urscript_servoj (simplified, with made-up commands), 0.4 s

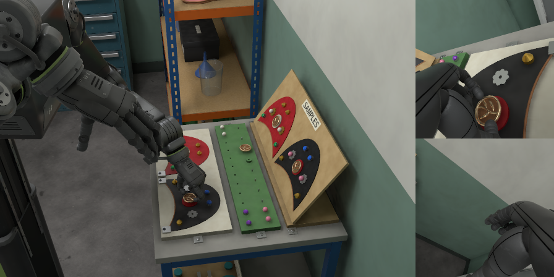R joints 37 122 -8 118 116 -70 20, 364 -390 546, 0 0 -100, 100 0 0, 81, tips 13 -10 103, 18 89 104, 3 90 105, -11 90 102, -24 88 86. L joints 8 28 -46 105 20 -53 15, 399 54 14, -4 -6 -100, -81 59 0, 20, tips 13 -16 91, 14 -60 92, 6 -38 53, -9 -36 47, -18 -35 43. Torso joints 904. Base. Camera 517 -872 923, -5 80 -60, 100 5 -2
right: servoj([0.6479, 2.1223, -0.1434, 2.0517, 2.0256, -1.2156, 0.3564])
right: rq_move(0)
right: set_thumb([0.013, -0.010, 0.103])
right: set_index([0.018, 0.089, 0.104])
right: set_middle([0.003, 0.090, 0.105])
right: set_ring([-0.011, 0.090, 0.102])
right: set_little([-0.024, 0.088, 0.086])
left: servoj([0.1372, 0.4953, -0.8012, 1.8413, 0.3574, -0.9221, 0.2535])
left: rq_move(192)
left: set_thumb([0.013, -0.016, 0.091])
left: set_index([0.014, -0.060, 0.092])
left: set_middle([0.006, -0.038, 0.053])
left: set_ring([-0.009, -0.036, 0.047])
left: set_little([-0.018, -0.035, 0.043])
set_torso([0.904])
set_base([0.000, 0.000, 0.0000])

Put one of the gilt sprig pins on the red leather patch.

right: servoj([0.6426, 2.1219, -0.1397, 2.0487, 2.0257, -1.2155, 0.3559])
left: servoj([0.1359, 0.4923, -0.8032, 1.8258, 0.3564, -0.9096, 0.2497])
left: rq_move(240)
left: set_thumb([0.013, -0.027, 0.087])
left: set_index([0.016, -0.048, 0.087])
left: set_middle([0.005, -0.037, 0.053])
left: set_ring([-0.009, -0.036, 0.046])
